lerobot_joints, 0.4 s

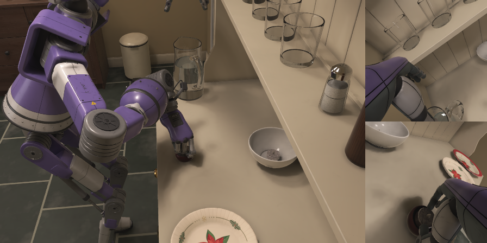R joints 85 68 -80 137 -139 111 -51, 378 -301 23, 0 0 -100, 43 -91 0, 20, tips 17 23 106, 17 70 108, 6 45 62, -10 43 56. L joints 150 22 -80 108 -89 100 -93, 420 -16 365, 0 0 -100, -100 0 0, 96, tips 15 12 123, 21 -106 124, 4 -106 125, -13 -107 122. Torso joints 436. Camera 346 -1070 743, 3 79 -62, 100 -7 -4
{"right_j1.pos": 84.9, "right_j2.pos": 67.6, "right_j3.pos": -80.2, "right_j4.pos": 136.6, "right_j5.pos": -139.0, "right_j6.pos": 110.9, "right_j7.pos": -50.5, "right_grip.pos": 21, "right_thumb_x.pos": 17.2, "right_thumb_y.pos": 22.5, "right_thumb_z.pos": 106.5, "right_index_x.pos": 17.2, "right_index_y.pos": 70.1, "right_index_z.pos": 107.6, "right_middle_x.pos": 6.0, "right_middle_y.pos": 44.8, "right_middle_z.pos": 62.5, "right_ring_x.pos": -10.2, "right_ring_y.pos": 42.9, "right_ring_z.pos": 56.2, "left_j1.pos": 150.0, "left_j2.pos": 21.6, "left_j3.pos": -79.8, "left_j4.pos": 108.4, "left_j5.pos": -89.2, "left_j6.pos": 99.5, "left_j7.pos": -93.2, "left_grip.pos": 100, "left_thumb_x.pos": 15.1, "left_thumb_y.pos": 12.0, "left_thumb_z.pos": 123.1, "left_index_x.pos": 21.1, "left_index_y.pos": -105.7, "left_index_z.pos": 124.2, "left_middle_x.pos": 4.0, "left_middle_y.pos": -106.2, "left_middle_z.pos": 125.3, "left_ring_x.pos": -12.5, "left_ring_y.pos": -106.9, "left_ring_z.pos": 121.5, "t1.pos": 435.7}

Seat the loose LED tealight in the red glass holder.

{"right_j1.pos": 84.6, "right_j2.pos": 67.4, "right_j3.pos": -80.4, "right_j4.pos": 136.3, "right_j5.pos": -139.4, "right_j6.pos": 110.6, "right_j7.pos": -50.5, "right_grip.pos": 19, "right_thumb_x.pos": 17.2, "right_thumb_y.pos": 21.5, "right_thumb_z.pos": 106.5, "right_index_x.pos": 17.2, "right_index_y.pos": 69.1, "right_index_z.pos": 107.6, "right_middle_x.pos": 6.0, "right_middle_y.pos": 44.8, "right_middle_z.pos": 62.4, "right_ring_x.pos": -10.2, "right_ring_y.pos": 42.1, "right_ring_z.pos": 56.9, "left_j1.pos": 150.0, "left_j2.pos": 21.6, "left_j3.pos": -79.8, "left_j4.pos": 108.4, "left_j5.pos": -89.2, "left_j6.pos": 99.5, "left_j7.pos": -93.3, "left_grip.pos": 100, "left_thumb_x.pos": 15.1, "left_thumb_y.pos": 12.0, "left_thumb_z.pos": 123.1, "left_index_x.pos": 21.1, "left_index_y.pos": -105.7, "left_index_z.pos": 124.2, "left_middle_x.pos": 4.0, "left_middle_y.pos": -106.2, "left_middle_z.pos": 125.3, "left_ring_x.pos": -12.5, "left_ring_y.pos": -106.9, "left_ring_z.pos": 121.5, "t1.pos": 435.8}
